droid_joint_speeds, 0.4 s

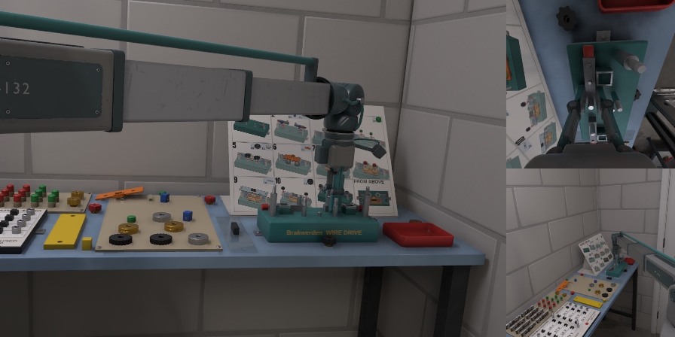R joints 51 89 223 228 0 -89 -141, 627 -706 56, 0 0 -100, -100 0 0, 15. Torso joints 679. Base. Camera -416 -306 331, 96 -20 -19, -19 -98 6

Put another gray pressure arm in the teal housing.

[0.00, 0.00, 0.000, 0.000, 0.00, 0.00, 0.00, 0.69, 0.000, 0.000, 0.000, 0.000]
